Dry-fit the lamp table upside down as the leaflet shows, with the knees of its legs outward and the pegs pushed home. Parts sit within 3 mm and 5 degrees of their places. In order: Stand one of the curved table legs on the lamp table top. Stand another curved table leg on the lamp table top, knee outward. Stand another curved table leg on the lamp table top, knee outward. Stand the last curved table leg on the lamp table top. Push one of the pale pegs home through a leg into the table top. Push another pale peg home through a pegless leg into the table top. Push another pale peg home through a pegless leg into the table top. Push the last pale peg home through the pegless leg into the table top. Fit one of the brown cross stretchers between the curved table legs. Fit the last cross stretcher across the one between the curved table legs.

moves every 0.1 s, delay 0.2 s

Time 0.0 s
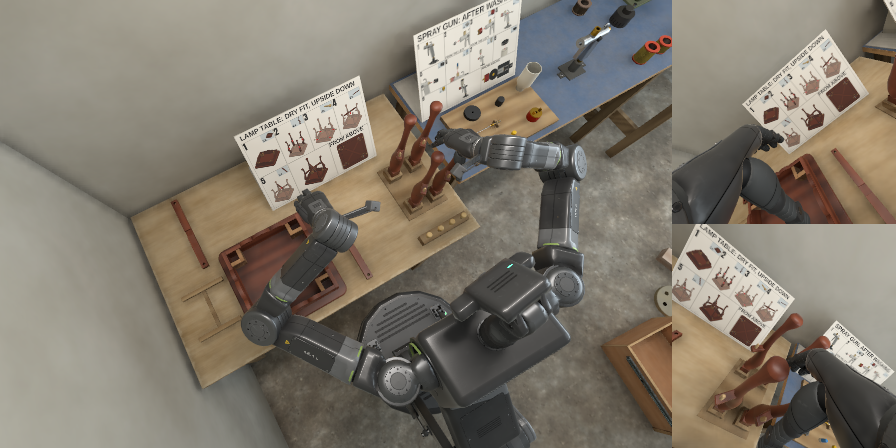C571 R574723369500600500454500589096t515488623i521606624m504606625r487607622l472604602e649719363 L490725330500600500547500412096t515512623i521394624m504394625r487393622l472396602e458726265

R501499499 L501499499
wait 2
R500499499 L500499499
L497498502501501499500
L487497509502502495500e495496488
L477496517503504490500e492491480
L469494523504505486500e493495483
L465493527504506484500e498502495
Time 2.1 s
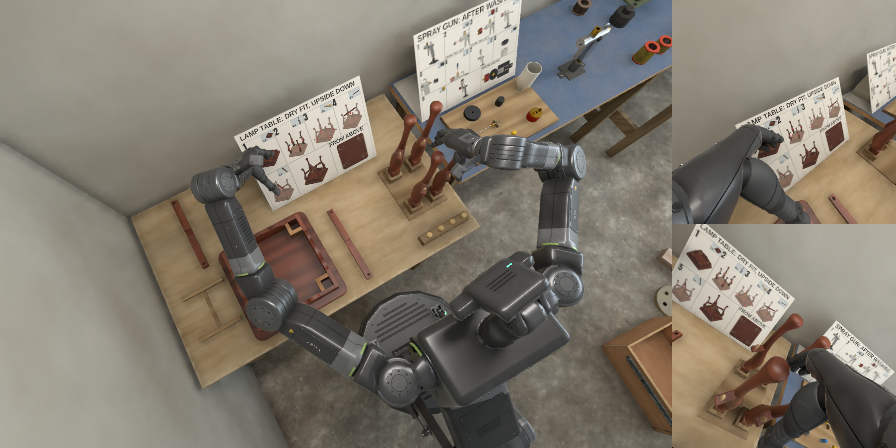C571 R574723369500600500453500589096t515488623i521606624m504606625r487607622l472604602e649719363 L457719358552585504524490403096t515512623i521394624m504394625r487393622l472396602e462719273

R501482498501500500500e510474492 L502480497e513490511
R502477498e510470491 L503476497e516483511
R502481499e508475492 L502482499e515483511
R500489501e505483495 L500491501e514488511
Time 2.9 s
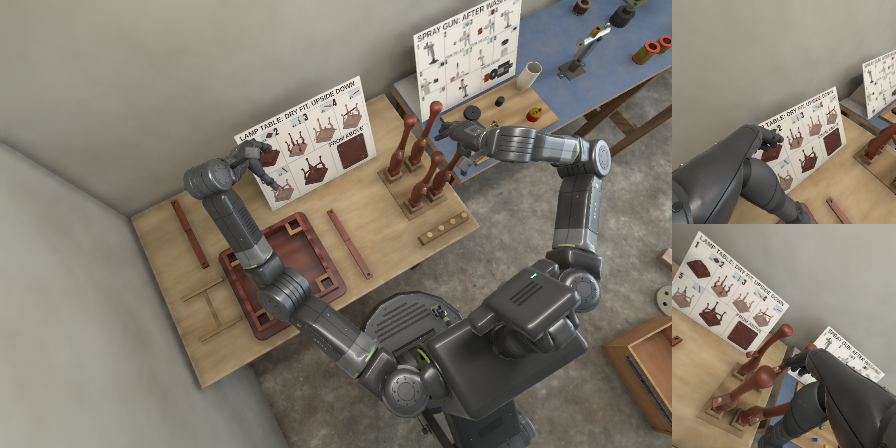C571 R574715369500600500453501589096t515488623i521606624m504606625r487607622l472604602e653705359 L457711358552585505524491403096t515512623i521394624m504394625r487393622l472396602e470713279

hold
B500498498
L501499499 B501489488
B502475471
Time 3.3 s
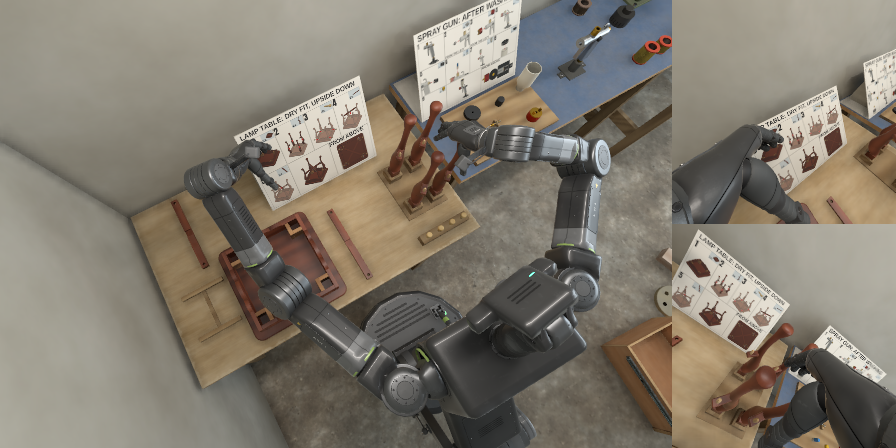C571 R574714369500600500454500589096t515488623i521606624m504606625r487607622l472604602e654705359 L457710358552585505524491403096t515512623i521394624m504394625r487393622l472396602e470713279

B503461455
B503451444
L506497501 B503445438
R501498498 B502446439
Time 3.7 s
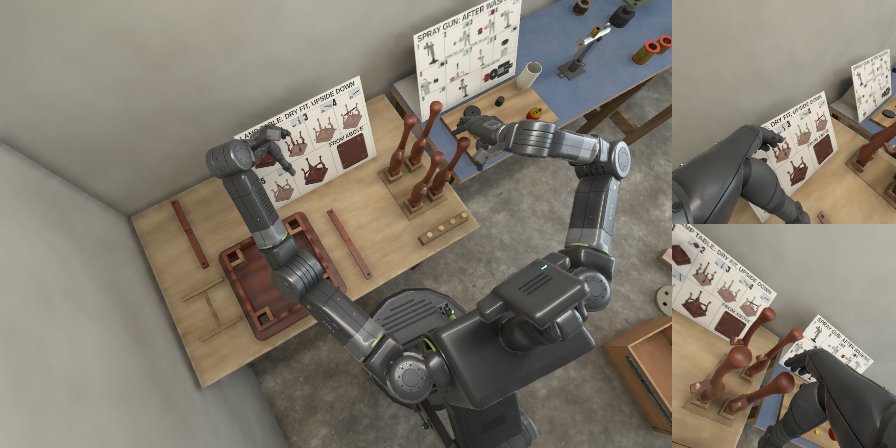C571 R597714376501600500463500593096t515488623i521606624m504606625r487607622l472604602e681706358 L479711377553585500514491401096t515512623i521394624m504394625r487393622l472396602e489713302

L497498495500500500500 B502453447
L495499495 B502464459
B501479474
hold
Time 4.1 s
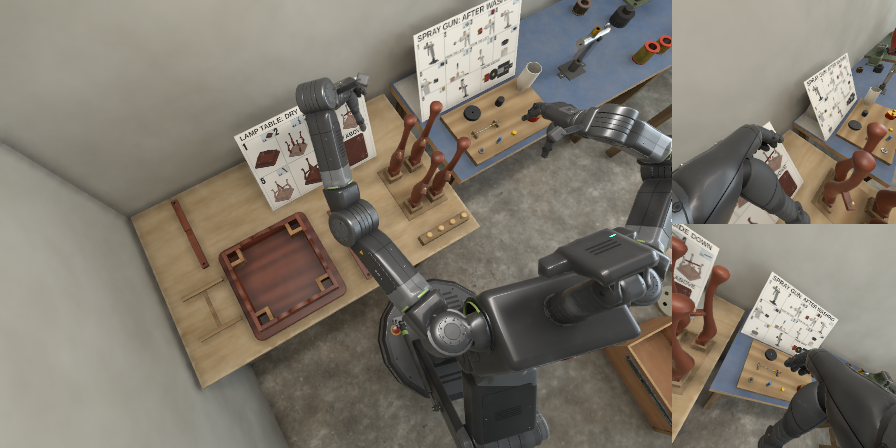C571 R641714384499600500479500598096t515488623i521606624m504606625r487607622l472604602e716705352 L525710405551586490497490401096t515512623i521394624m504394625r487393622l472396602e517713327

hold
hold
hold
hold
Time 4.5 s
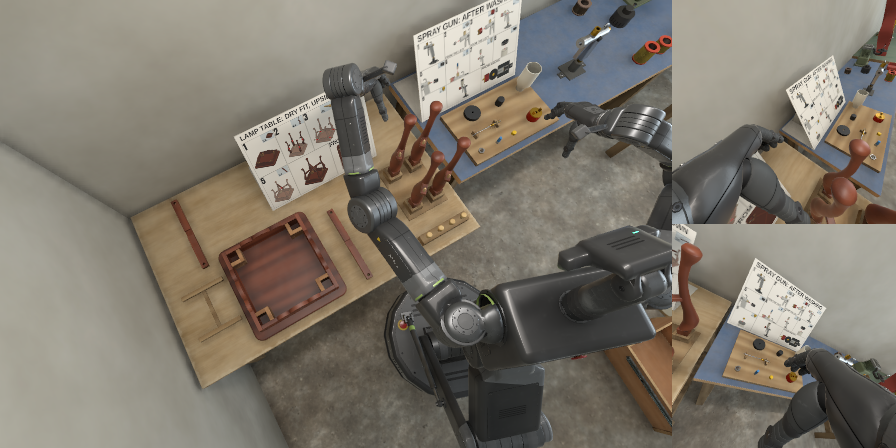C571 R645714383500600500482500598096t515488623i521606624m504606625r487607622l472604602e718705351 L530711408551585489494490401096t515512623i521394624m504394625r487393622l472396602e520713328

hold
hold
hold
hold
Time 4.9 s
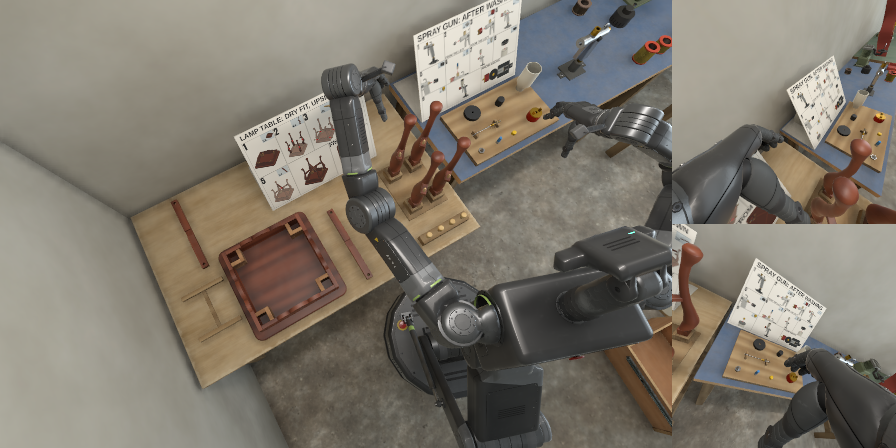C571 R647714384500600500482500598096t515488623i521606624m504606625r487607622l472604602e719705350 L532710408551585489494490401096t515512623i521394624m504394625r487393622l472396602e520713329

R500499499
L501499499i501500500m501500500r500516501l500505502
Li502500500r500543492l502529507
Li502500500m502500500r502562465l506558491
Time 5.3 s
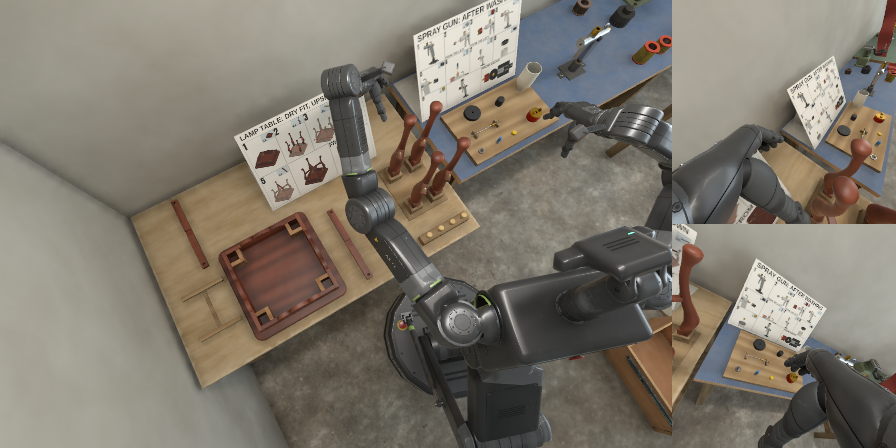C571 R646714384500600500482500598096t515488623i521606624m504606625r487607622l472604602e719705350 L531710408551585489494490401096t515512623i521394624m504394625r487394622l472396602e520713329

Lr503547448l507558463
Ll505532455
Ll501507468
Ll500500490
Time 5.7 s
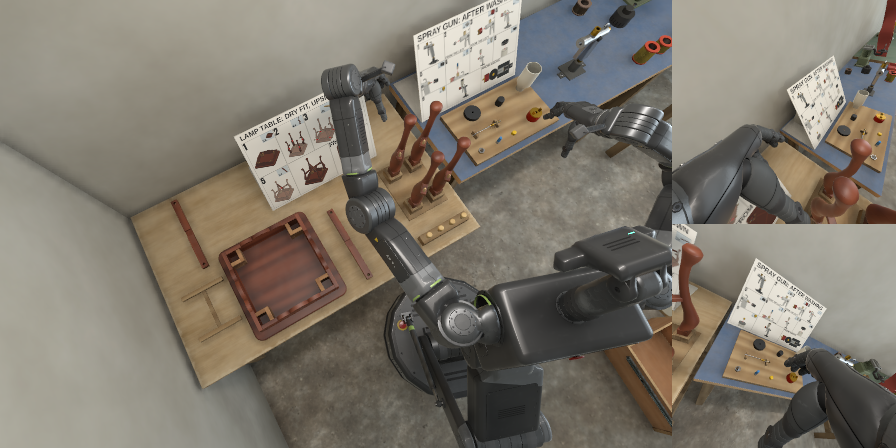C571 R647714384500600500482500598096t515488623i521606624m504606625r487607622l472604602e719705350 L531710408551585489494490401096t515512623i523394624m506394625r490460579l479461582e520713329

Lr500499496l500499495
L501500498r500500498l501500498
L502503498500502498500r500500498
L504509498499504495500r500500498l500500499
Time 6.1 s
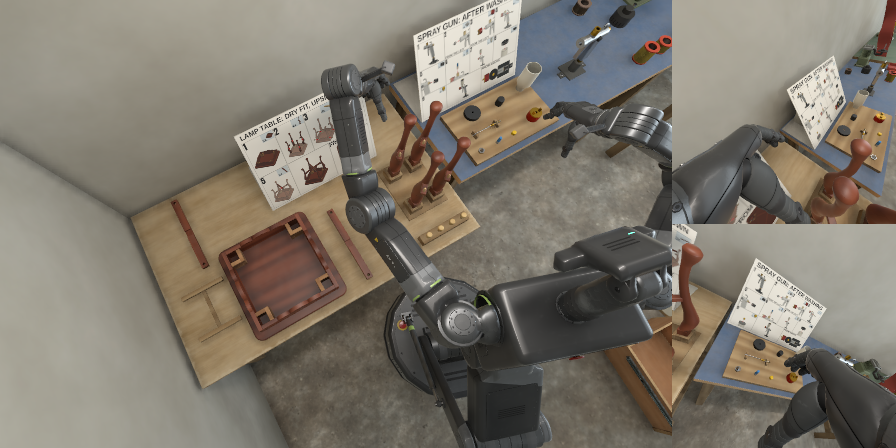C571 R647714384500600500482500598096t515488623i521606624m504606625r487607622l472604602e719705350 L532710408551585489494490401096t515512623i523394624m506394625r490460568l479461561e520713329

L506515497499506492500e496507497
L507519495499508489500e493511495
L506522493500509485500e492515494
L506524492500509482500e493517494
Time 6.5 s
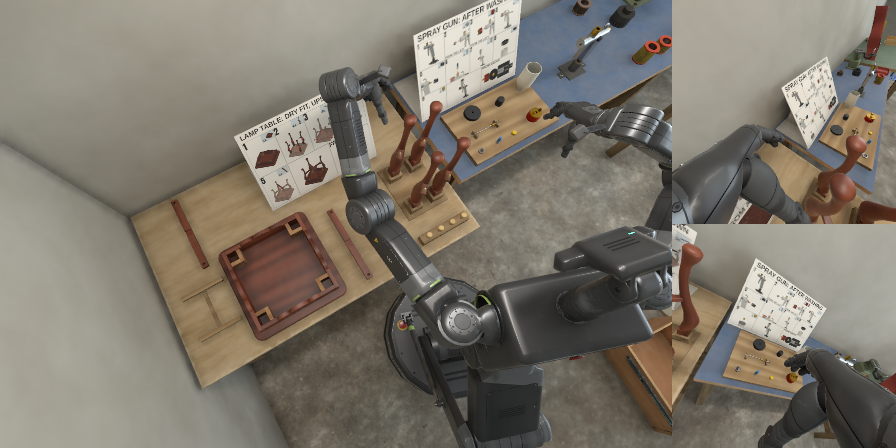C571 R647714384500600500482500598096t515488623i521606624m504606625r487607622l472604602e719705350 L534715407557580484486490401096t515512623i523394624m506394625r490460566l479461560e519716328

L504523491500508481500e493517493
L501524490501507479500e493519492
L497522490502505477500e492520490
L494518490503502476500e492520490
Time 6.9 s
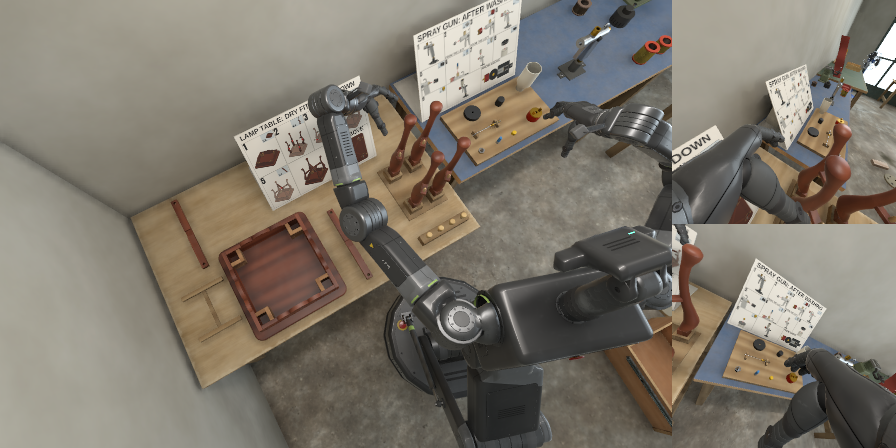C571 R647714384500600500482500598096t515488623i521606624m504606625r487607622l472604602e719705350 L536725404574563475471496404096t515512623i523394624m506394625r490460566l479461559e515724324

L490516491502500477500e494518489
L487514492503498478500e494517489
L484513492503496480500e494516489
L483510493503495482500e495514490
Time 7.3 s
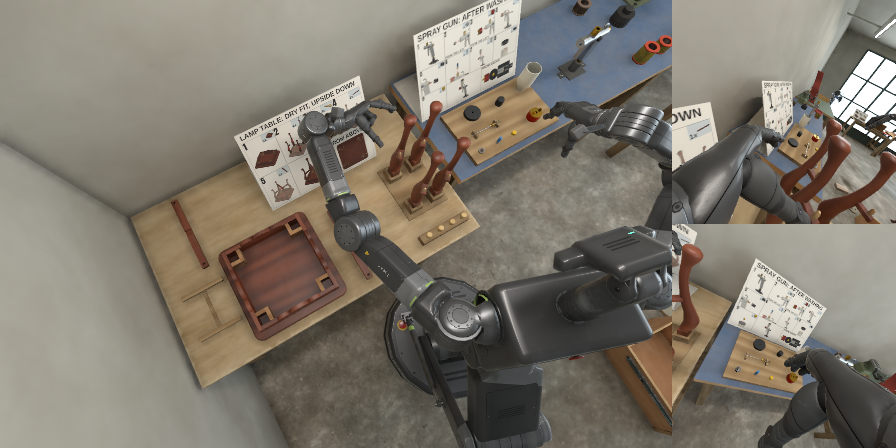C571 R646714384500600500482500598096t515488623i521606624m504606625r487607622l472604602e719705350 L534733401590535475470509405096t515512623i523394624m506394625r490460566l479461559e512733319

L483508494503495485500e498510492
L486507495502495488500e498509494
L489504496501496491500e498506495
L493502497501497495500e499504497
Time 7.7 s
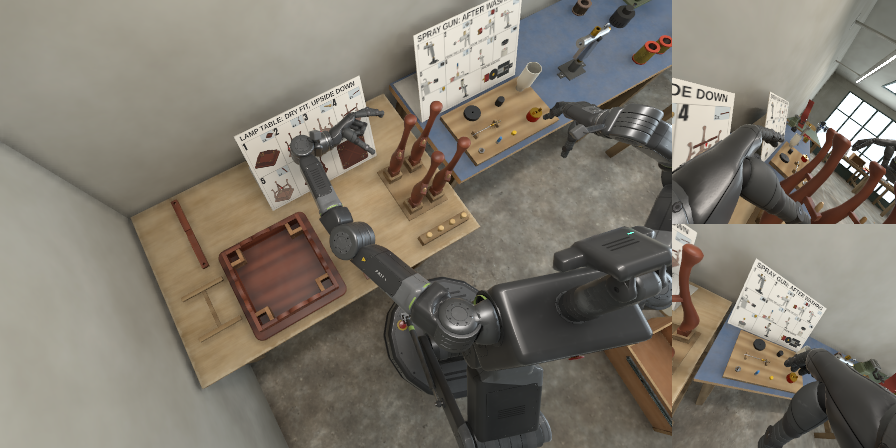C571 R646714384500600500482500598096t515488623i521606624m504606625r487607622l472604602e719705350 L526737399598513483481520404096t515512623i523394624m506394625r490460566l479461559e510738315

L498500498
hold
hold
hold
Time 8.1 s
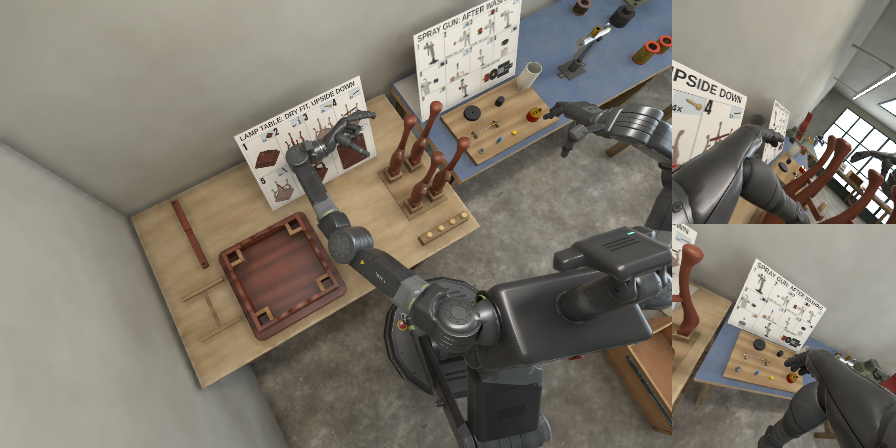C571 R646714384500600500482500598096t515488623i521606624m504606625r487607622l472604602e719705350 L524738398599507487485522404096t515512623i523394624m506394625r490460566l479461559e509739314

hold
hold
L502497498
hold
L502498498
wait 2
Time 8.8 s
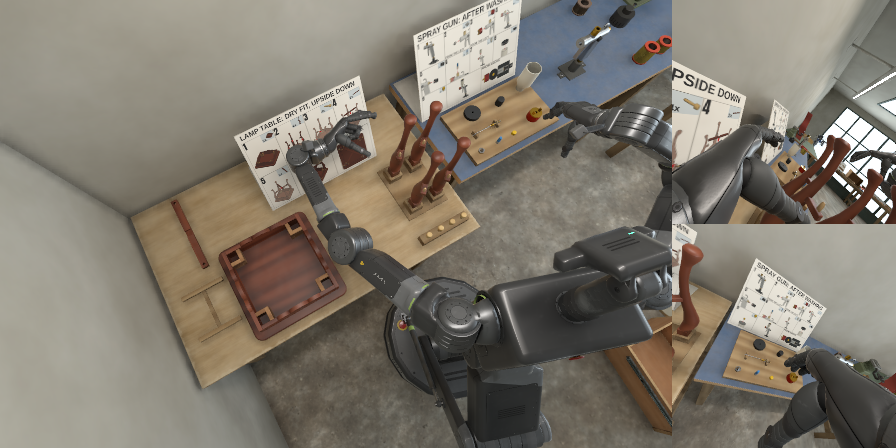C571 R646714384500600500482500598096t515488623i521606624m504606625r487607622l472604602e719705350 L524737398599507486485522404096t515512623i523394624m506394625r490460566l479461559e509740313

L501500498i500502501
L505511495498498502500t500494501i500509501m500506500
L511523492496497504500t500489501i500514501m500512500
L515533494498498502500t500489501i501512500m500512500
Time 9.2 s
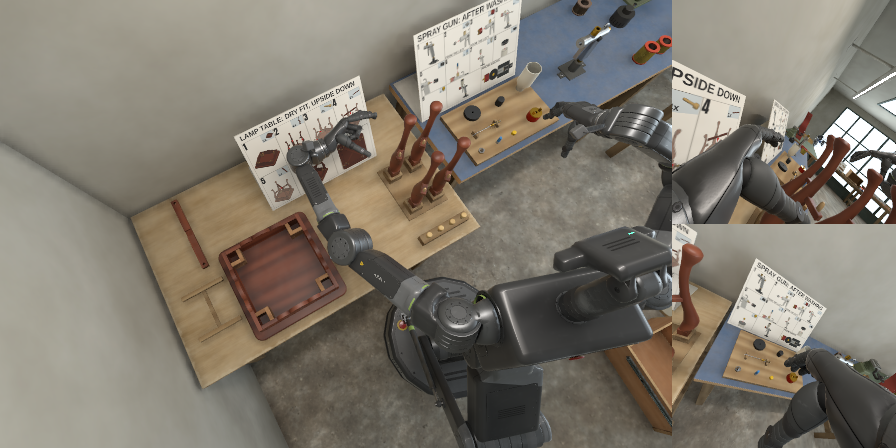C571 R646714384500600500482500598096t515488623i521606624m504606625r487607622l472604602e719705350 L524738398599507487486522403096t515512623i523396625m506394625r490460566l479461559e508742311

L518536499501499499500t500488500i501510500m500512500
L522528501502501497500t500487500i500511500m500512500
L524516500502503497500t500487500i500505500m500512500
L516506498t500494500i500504500m500505500
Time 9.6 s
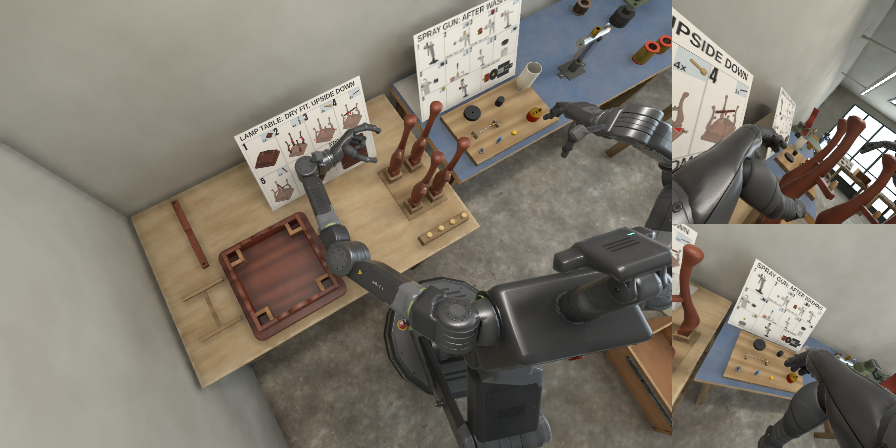C571 R646714384500600500482500598096t515488623i521606624m504606625r487607622l472604602e719705350 L531752396599508489488520403071t515497624i524412626m506410625r490460566l479461559e510751307

L507501498501501500500t500496500i500503500m500504500
Lt500494500i500505500m500503500
Lt500499500i500501500m500502500
Lt500495500i500503500m500504500
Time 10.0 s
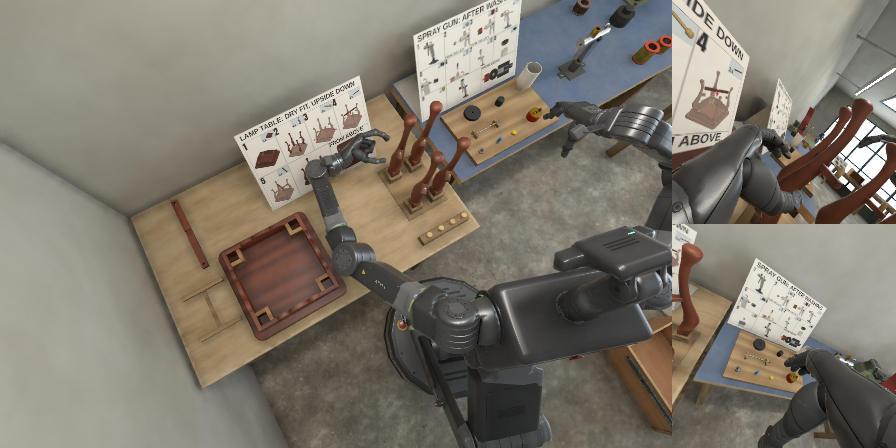C571 R646714384500600500482500598096t515488623i521606624m504606625r487607622l472604602e719705350 L536755396599506487485522404054t515488624i524419626m506418625r490460566l479461559e512753308

Lt500502500i500499500m500499500
L505499498m500499500
L512500498
L518501497
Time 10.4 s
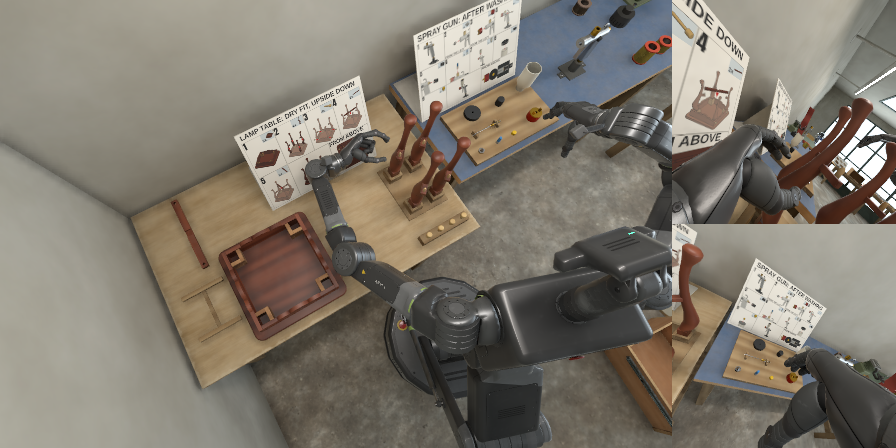C571 R646714384500600500482500598096t515488623i521606624m504606625r487607622l472604602e719705350 L537755396599506486485522404050t515486624i524420626m506420625r490460566l479461559e512754307

L520501497
L518500497
L515500497500500499500
L510499497t500494500i500506500m500506500
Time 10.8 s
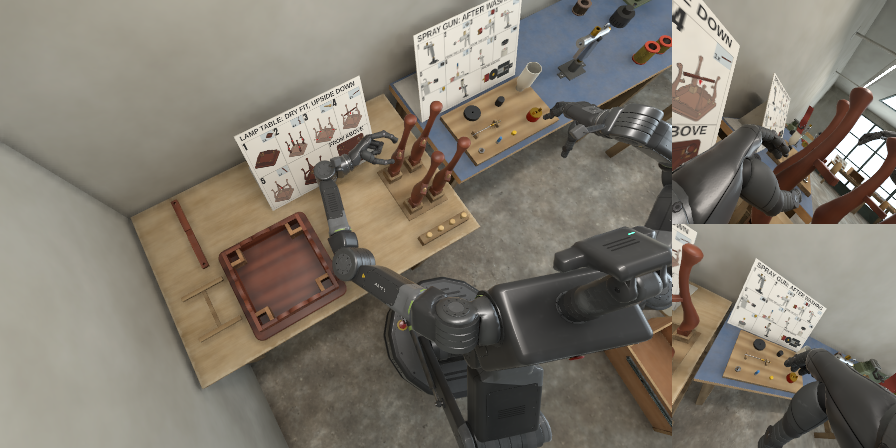C571 R647714384500600500482500598096t515488623i521606624m504606625r487607622l472604602e719705350 L545756395599507486485522404052t515487624i524420626m506420625r490460566l479461559e512758304

L505499498t500489500i500511500m500511500
Lt500488500i500512500m500512500
Lt500489500i500513500m500512500
L501499499t500490500i500513500m500512500
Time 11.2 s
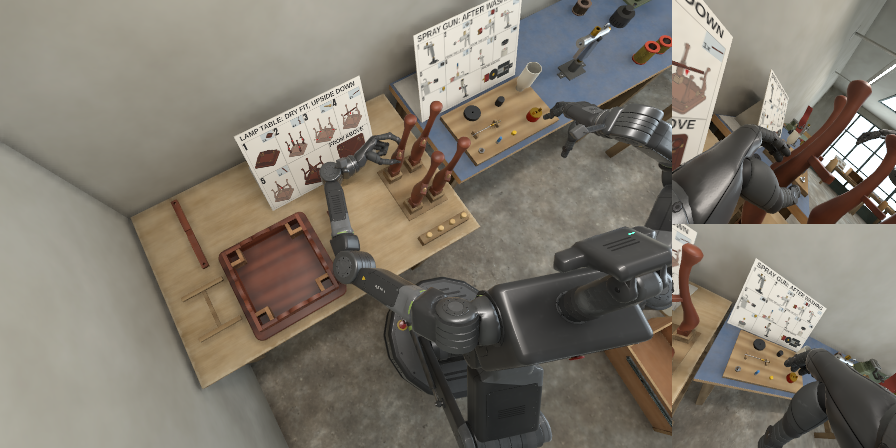C571 R647714384500600500482500598096t515488623i521606624m504606625r487607622l472604602e719705350 L547756395599506486485522404033t515477624i524429626m506429626r490460566l479461559e512759303

Lt500498500i500507500m500501500
Lt501492497i499502498m500502497r500500499l500499499
Lt501483495i498504497m500505496r500500497l501500497
L500496499t502478493i498507496m500508496l501500497
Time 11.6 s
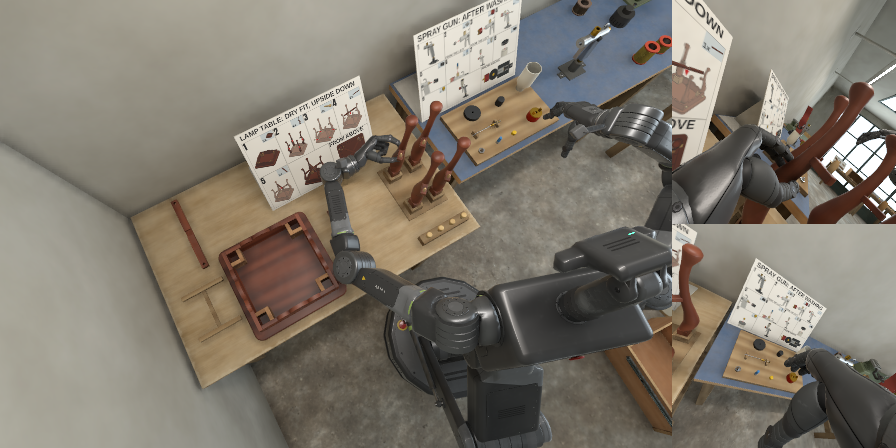C571 R646714384500600500482500598096t515488623i521606624m504606625r487607622l472604602e719705350 L547756395599506486485522404026t515476625i524436626m506434626r490460566l479461559e512759303

L500490499t501481494i499509497r500500497l501499497
L500483499t502481494i499511497m499510496r500500497l501499498
L501477499m499510497r500500497l500500498
L501472499r500500497l500500498
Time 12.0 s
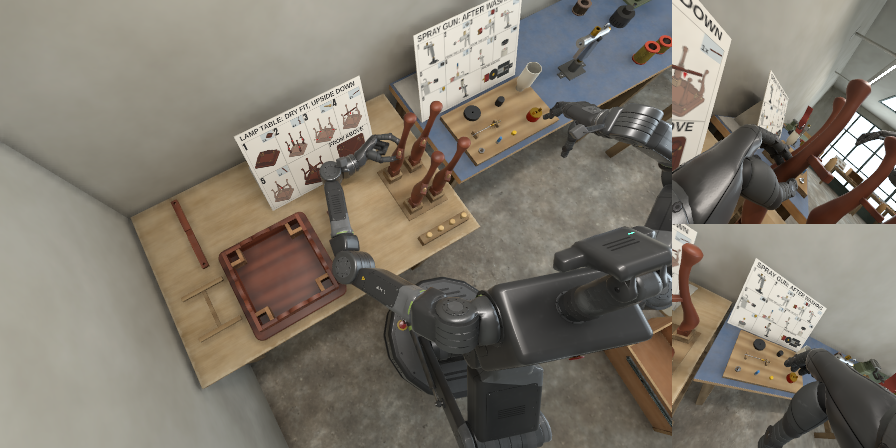C571 R646714384500600500482500598096t515488623i521606624m504606625r487607622l472604602e719705350 L547753395599506486485522403024t515473624i524435625m506434625r490460562l479460555e511758302

L500469499
L500475499r500499497l500499498
L501487499
L501496499
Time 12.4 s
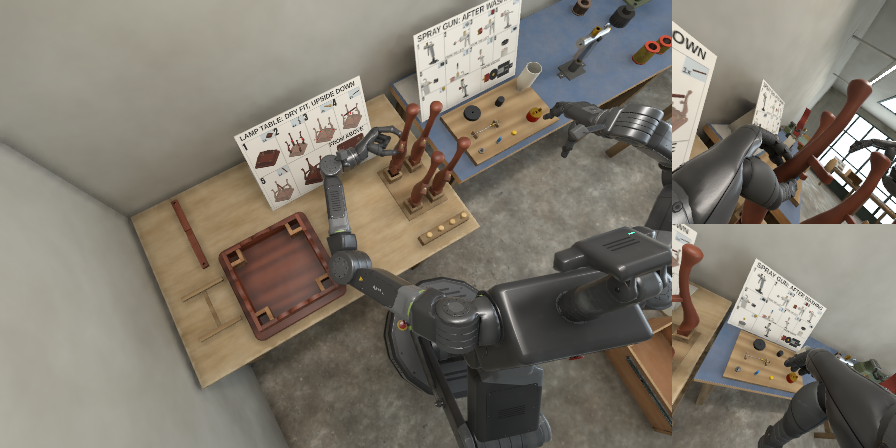C571 R646714384500600500482500598096t515488623i521606624m504606625r487607622l472604602e719705350 L547742395599506486485522404024t515473624i524435625m506434625r491460559l479460553e509755302

Lr499499499l500499499
hold
hold
L496487504500496500500r500499499
L491475509500491500500
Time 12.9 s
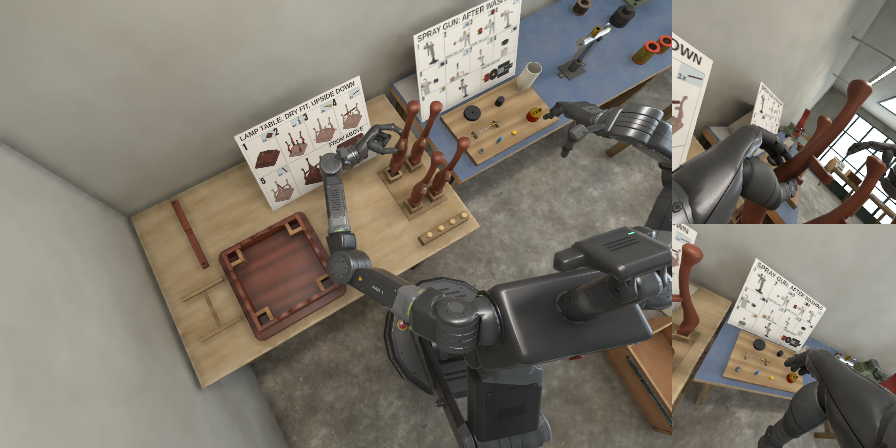C571 R646714384500600500482500598096t515488623i521606624m504606625r487607622l472604602e719705350 L547741395599506486485522404024t515474624i524435625m506434625r490459557l478459552e509755302

L489463509500487500500
L491456507500484500500
L494451503500483500500e480483484
L496450500500483500500e479478483
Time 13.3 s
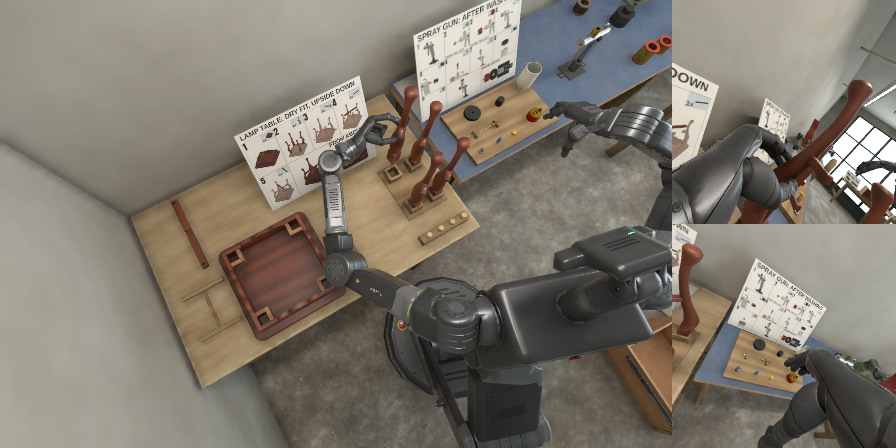C571 R646714384500600500482500598096t515488623i521606624m504606625r487607622l472604602e719705350 L543728399600506504503522402024t515474624i524435625m506434625r490458556l478458551e504751299

L495450501500483500500e480474486
L495453503500483500500
L494459506500484500500
L493467507500487500500
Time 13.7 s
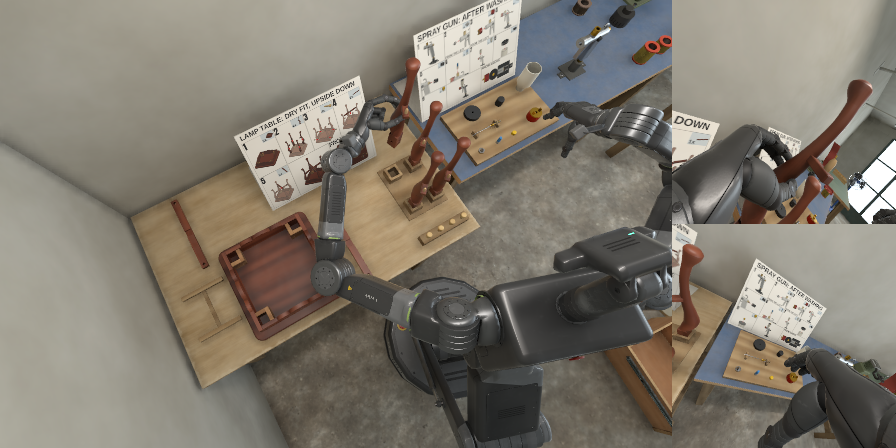C571 R646714384500600500482500598096t515488623i521606624m504606625r487607622l472604602e719705350 L541707402595506529527521406024t515473624i524435625m506434625r490458556l478458551e495740293

L495480504500492500500
hold
hold
hold
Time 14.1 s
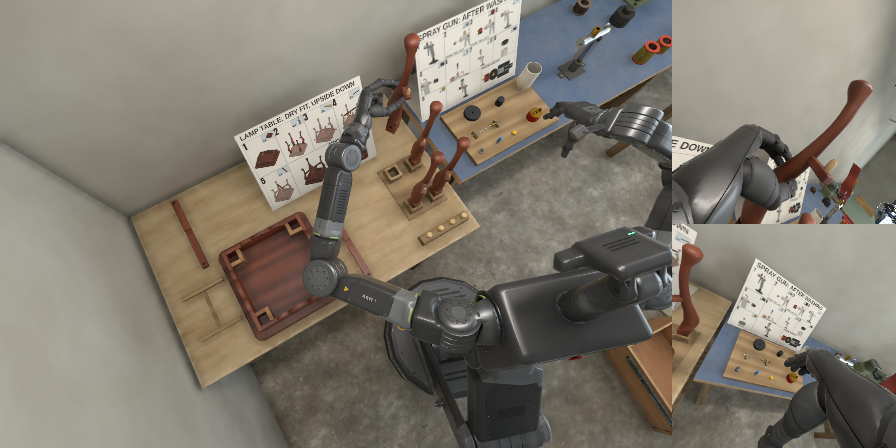C571 R646714384500600500482500598096t515488623i521606624m504606625r487607622l472604602e719705350 L538698404591506541539521410024t515473624i524435625m506434625r490458556l478458551e492732292

B500500501
B500500509
B500500524
B500500541
B501499555
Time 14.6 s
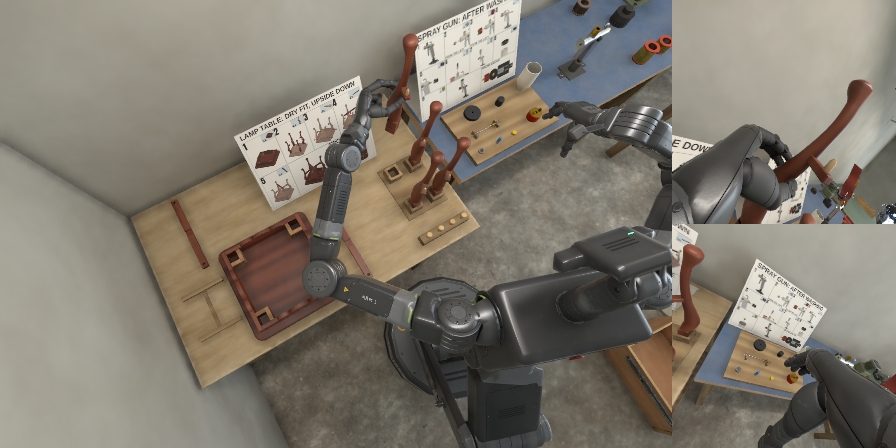C571 R644714384500600500480500598096t515488623i521606624m504606625r487607622l472604602e716705353 L536698403590506543541521411024t515473624i524435625m506434625r490458556l478458551e491733287

B501499563
B501500565
B501500562
B500500555
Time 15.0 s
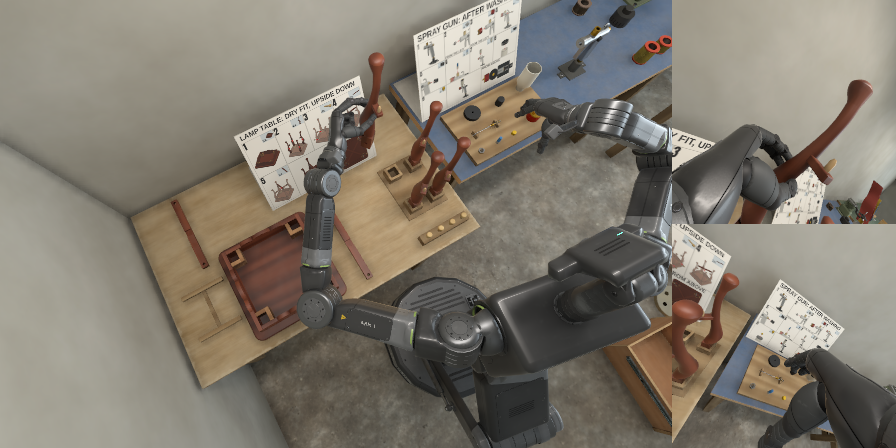C571 R623714387500600500464500593096t515488623i521606624m504606625r487607622l472604602e697705369 L513698386582506557555521419024t515473624i524435625m506434625r490458556l478458551e489733264

B500500542
B500500526
hold
Lt504480494m500510496r500499499l500500499
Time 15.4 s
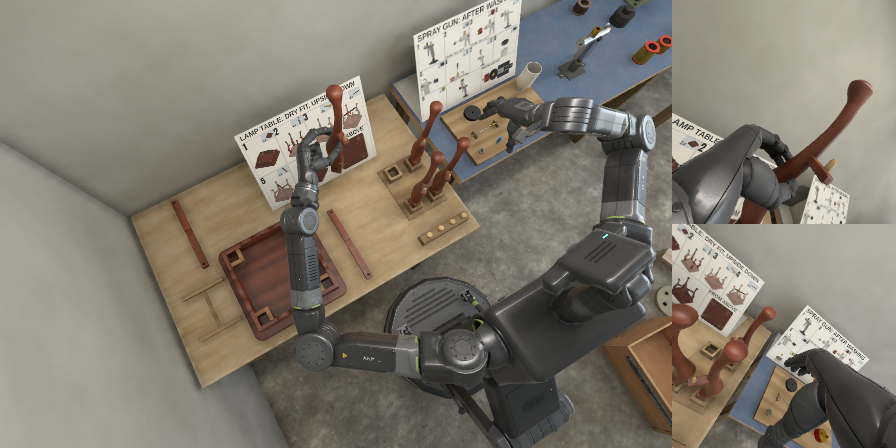C571 R604714385500600500450500587096t515488623i521606624m504606625r487607622l472604602e682705378 L495698368572506569566521428024t515473624i524435625m506434625r490458556l478458551e489732246

hold
hold
hold
L490506490500496500500
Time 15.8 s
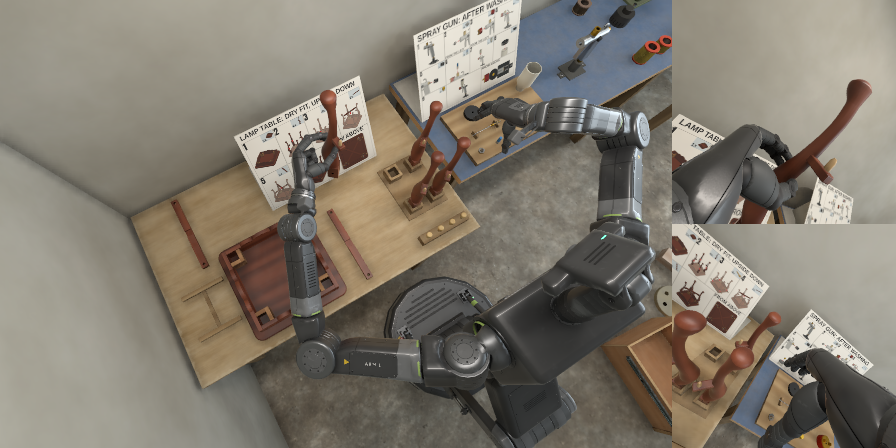C571 R603714385500600500450500586096t515488623i521606624m504606625r487607622l472604602e682705378 L494698368572506569567521429024t516474624i524435625m506434625r490457555l478458551e489733246

L478513480500491500500
L470518472500487500500
L466521470501486500500
L464523469500485501500
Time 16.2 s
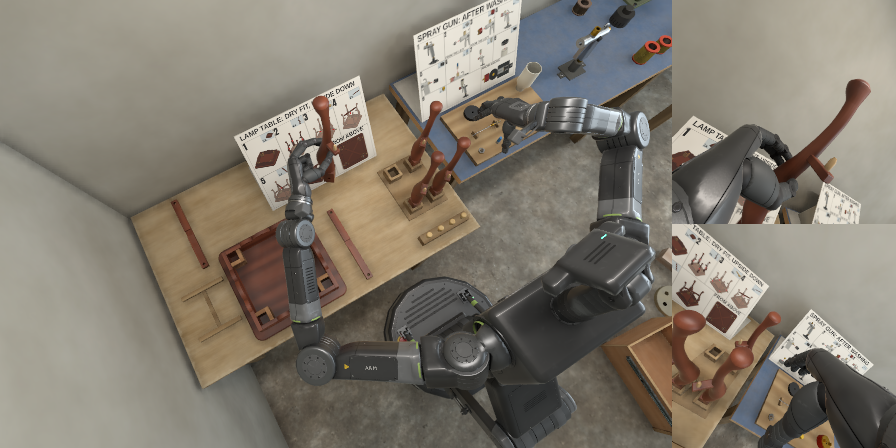C571 R603714385500600500450500586096t515488623i521606624m504606625r487607622l472604602e682705378 L488703362565506575573521435024t516474624i524435625m506434625r490457555l478458550e490732236

L464522470500485500500
L463521471500485500500t502480494
L463522471500485500500
L461520471500486500500
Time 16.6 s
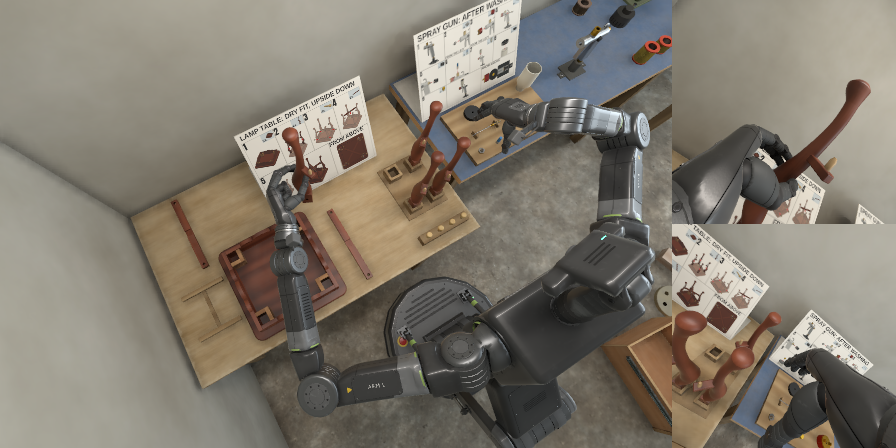C571 R603714385500600500450500586096t515488623i521606624m504606625r487607622l472604602e682705378 L471713350547506588586522453024t516474624i524435625m506434625r490457555l478458550e492731222

L461519472500487500500
L460516472500489500500
L458513471500490500500
L458512471500492500500e509527501
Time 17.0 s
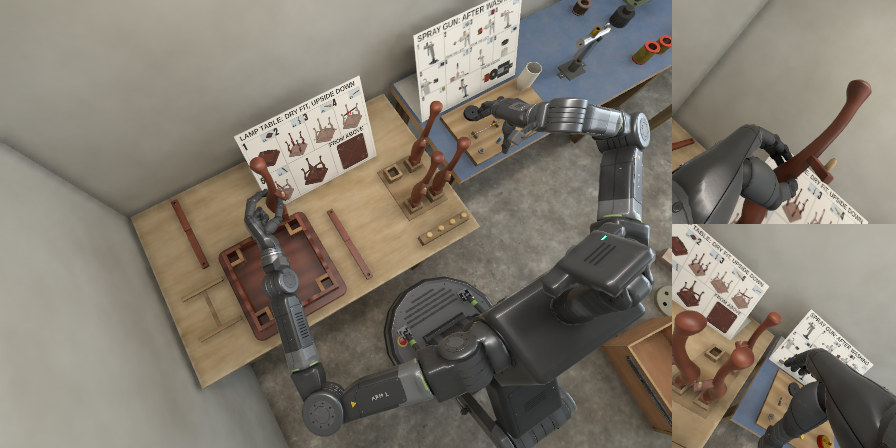C571 R603714385500600500450500586096t515488623i521606624m504606625r487607622l472604602e682705378 L453722338528506596593522471024t515474624i524435625m506434625r490457555l478458550e495736215

L457509470500493501500e508527507
L458508470500495500500
L459509471500496500500
L464511474500496500500
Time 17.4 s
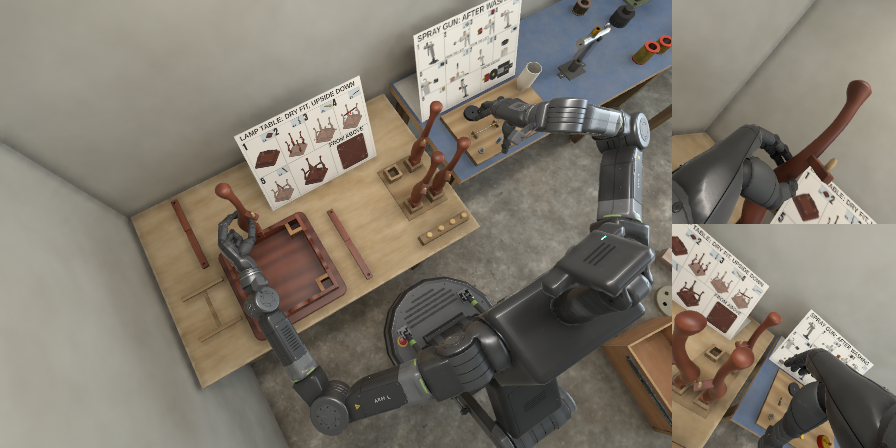C571 R603714385500600500450500586096t515488623i521606624m504606625r487607622l472604602e682705378 L433727325517507598596522482024t515474624i524435625m506434625r490457555l478458550e499748217

L471514479500496500500
L484518488
L495519495
L500512499500499501500
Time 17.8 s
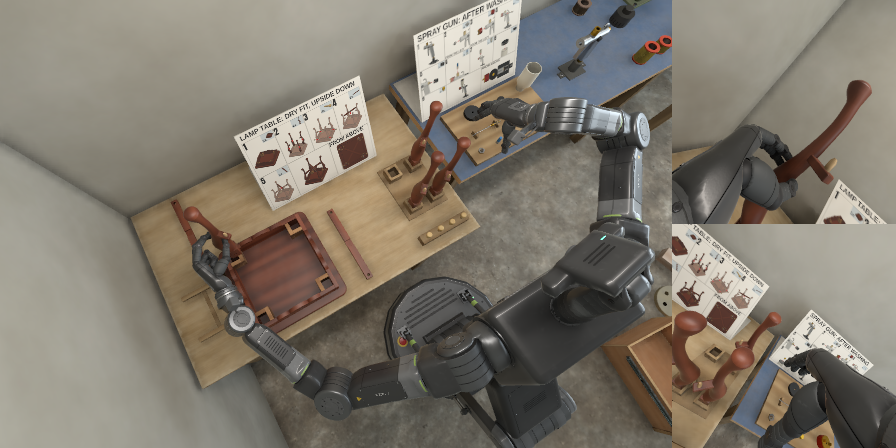C571 R603714385500600500450500586096t515488623i521606624m504606625r487607622l472604602e682705378 L418734315512507599597522487024t515474624i524435625m506434625r490457555l478458550e500754224

hold
L501498500500499500500
hold
hold
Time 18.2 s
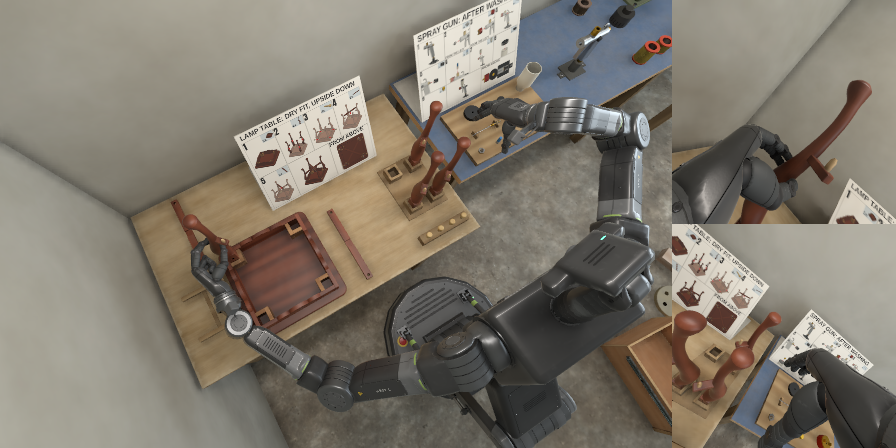C571 R603714385500600500450500586096t515488623i521606624m504606625r487607622l472604602e683705378 L417739315511507599597522488024t515474624i524435625m506434625r490457555l478458550e501757225

hold
L502499499
L502501499
L502502499501500500500
L501502500
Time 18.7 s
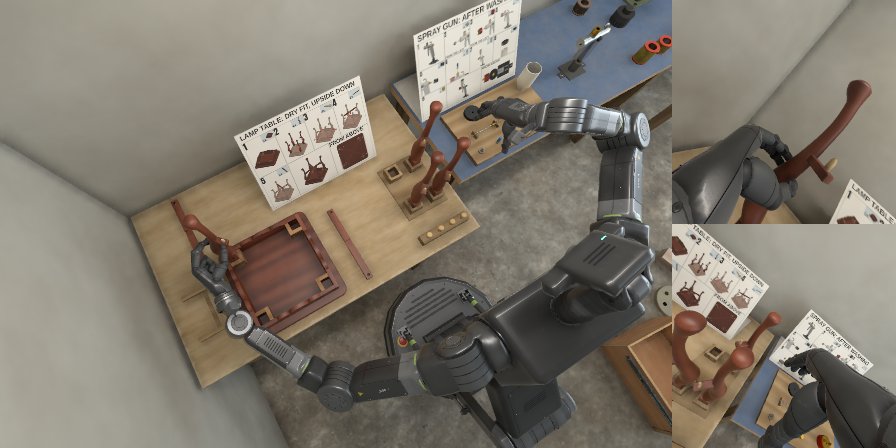C571 R603714385500600500450500586096t515488623i521606624m504606625r487607622l472604602e682705378 L417739314511507599597522488024t515474624i524435625m506434625r490457555l478458550e501757225

L501502500
L501502500
hold
L499499500
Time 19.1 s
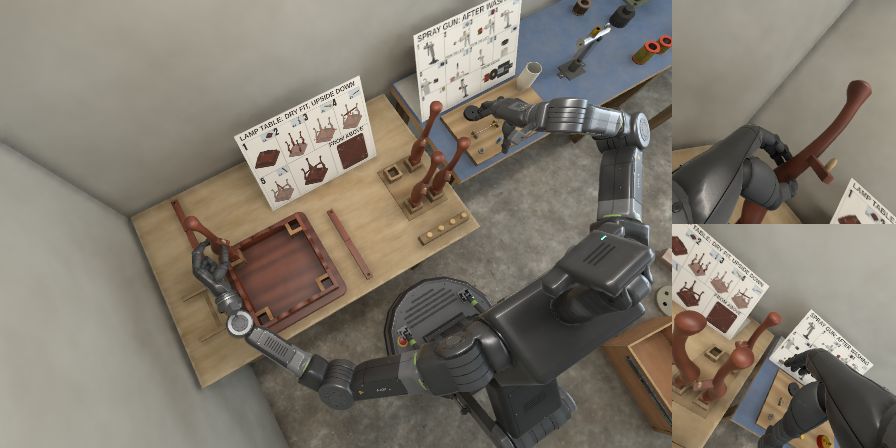C571 R603714385500600500450500586096t515488623i521606624m504606625r487607622l472604602e682705378 L417741315511506599597522488024t515474624i524435625m506434625r490457555l478458550e502758226

L497498500
L497498501
L497497502
L497498501
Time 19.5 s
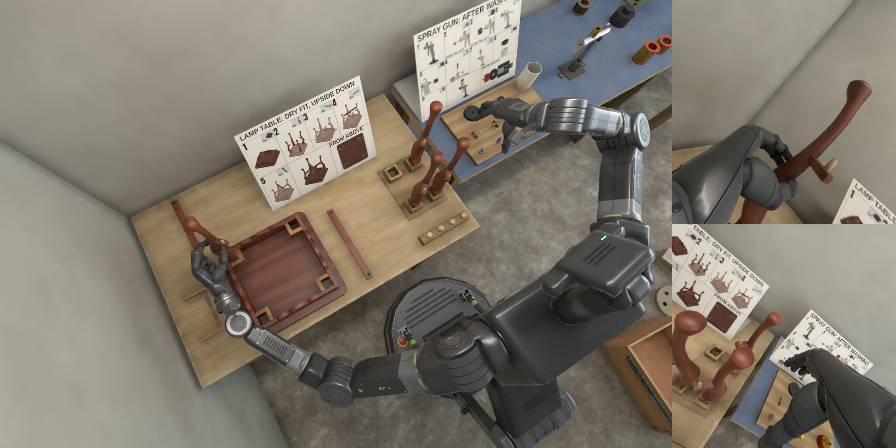C571 R603714385500600500450500586096t515488623i521606624m504606625r487607622l472604602e682705378 L415741315511506599597522488024t515474624i524435625m506434625r490457555l478458550e502758228

L499499500
L501501499
L502502499
L503503499
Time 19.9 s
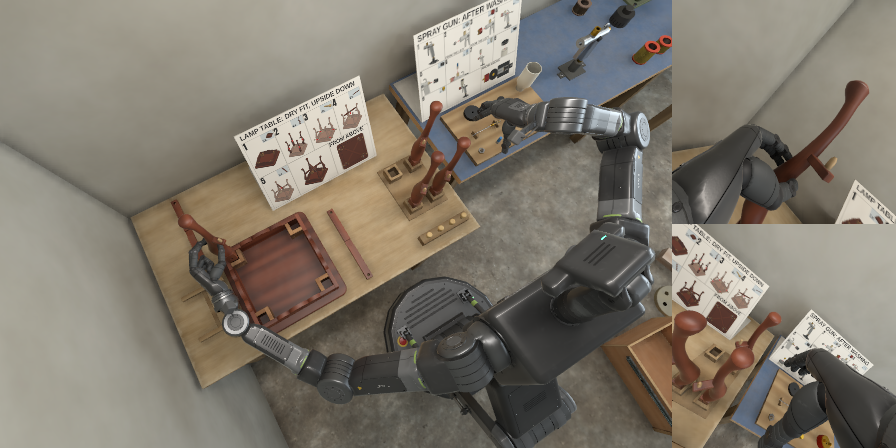C571 R603714385500600500450500586096t515488623i521606624m504606625r487607622l472604602e682705378 L414742315511506599597522488024t516474624i524435625m506435625r490457555l478458550e501758230

L503504499
L503503499
L503503499
L504503500
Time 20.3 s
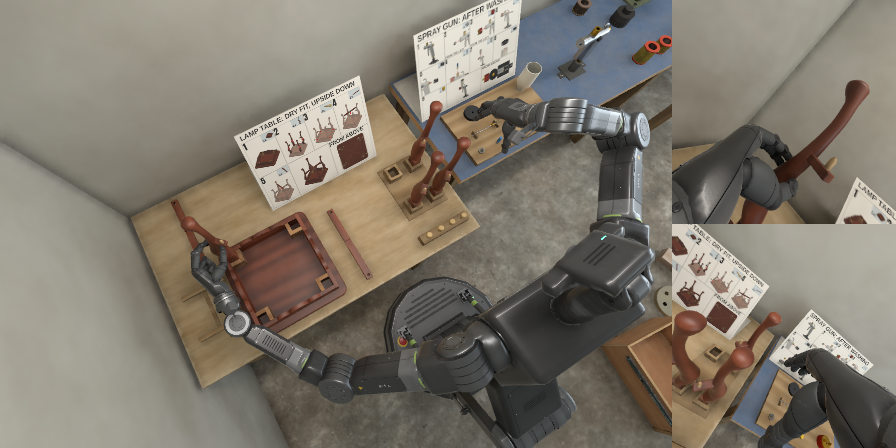C571 R603714385500600500450500586096t515488623i521606624m504606625r487607622l472604602e682705378 L415744315511506599597522488024t516474624i524435625m506435625r490457555l478458550e502759230

L503503500
L502503500
L501504499
L501504499
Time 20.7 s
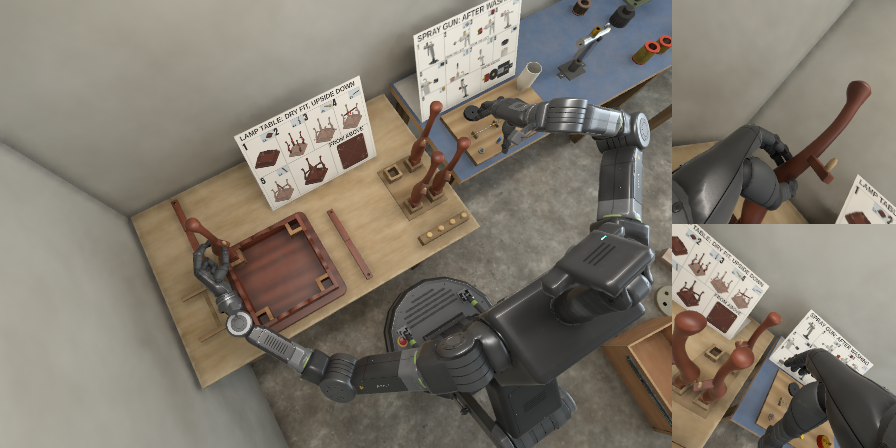C571 R603714385500600500450500586096t515488623i521606624m504606625r487607622l472604602e682705378 L416747315510506599597522488024t515474624i524435625m506435625r490457555l478458550e503761230

L502504500
L502503500
L501503500
L501503499
